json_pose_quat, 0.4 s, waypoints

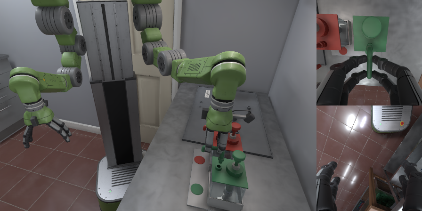R 373 -266 956, 0 0 -100, 0 100 0, 126, tips 18 -74 147, 18 74 147, -18 74 147, -18 -74 147. L 632 307 1035, 0 0 -100, 89 -45 0, 6, tips 18 12 146, 18 -11 146, -18 -10 146, -18 12 146. Base. Camera 1026 46 1454, -84 18 -52, 21 98 -1
{"right": {"position": [0.373, -0.266, 0.956], "rotation": [0.001, 0.000, -1.000, 0.000], "gripper": 0.126, "thumb": [0.018, -0.074, 0.147], "index": [0.018, 0.074, 0.147], "middle": [-0.018, 0.074, 0.147], "ring": [-0.018, -0.074, 0.147]}, "left": {"position": [0.632, 0.307, 1.035], "rotation": [0.001, -0.852, -0.523, 0.000], "gripper": 0.006, "thumb": [0.018, 0.012, 0.146], "index": [0.018, -0.011, 0.146], "middle": [-0.018, -0.010, 0.146], "ring": [-0.018, 0.012, 0.146]}, "base": [0.000, 0.000, 0.000]}

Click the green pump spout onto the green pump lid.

{"left": {"position": [0.632, 0.304, 1.026], "rotation": [-0.008, -0.854, -0.519, 0.000], "gripper": 0.000, "thumb": [0.018, -0.002, 0.140], "index": [0.018, 0.009, 0.136], "middle": [-0.018, 0.011, 0.136], "ring": [-0.018, -0.010, 0.136]}}
